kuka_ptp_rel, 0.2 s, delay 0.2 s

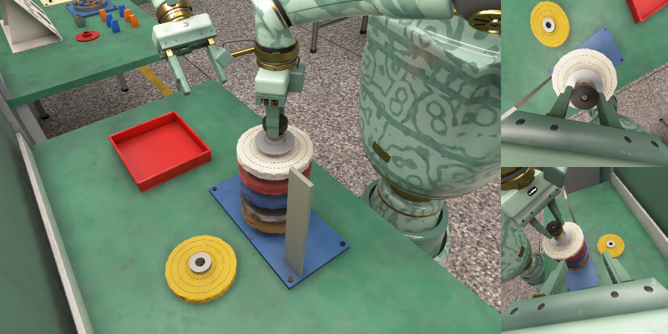R joints 96 50 -75 92 -79 89 -83, 509 -142 324, -10 73 -68, 99 13 0, 66. L joints 136 5 -116 99 149 -80 64, 415 -16 283, 0 0 -100, -59 -81 0, 45. Torso joints 293. Base. Camera 642 450 675, -25 -67 -70, -92 38 -4

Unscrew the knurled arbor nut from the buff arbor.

L: PTP_REL {A1 0.37, A2 0.01, A3 -0.51, A4 0.13, A5 0.49, A6 0.59, A7 24.92}
L: GRIP(34.6)
